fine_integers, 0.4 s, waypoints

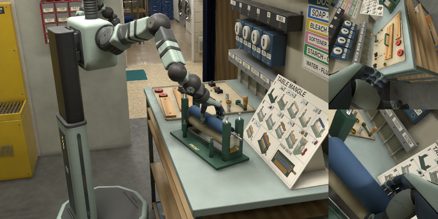R 278 -653 979, 1 2 -100, 100 -2 1, 54, tips 13 5 104, 17 72 105, 3 71 106, -11 71 102. L 347 313 1109, 19 10 -98, -41 91 2, 40, tips 12 -13 105, 18 -66 105, 3 -66 106, -11 -66 102. Base. Camera -569 -1811 1605, 45 81 -38, 87 -49 -3
27757,-65306,97855,-22359,-21957,-288,5404,1253,465,10448,1708,7182,10541,285,7075,10559,-1056,7089,10220,34725,31301,110859,-6119,28666,896,4039,1244,-1297,10470,1763,-6558,10538,306,-6634,10561,-1066,-6597,10191,0,0,0

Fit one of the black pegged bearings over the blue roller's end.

27765,-65313,98529,-22357,-21949,-288,5677,1252,462,10451,1761,7446,10531,288,7338,10554,-1053,7384,10212,35203,31236,110859,-6306,28631,925,4083,1190,-1323,10468,1764,-6588,10529,304,-6663,10558,-1069,-6627,10188,4,0,0
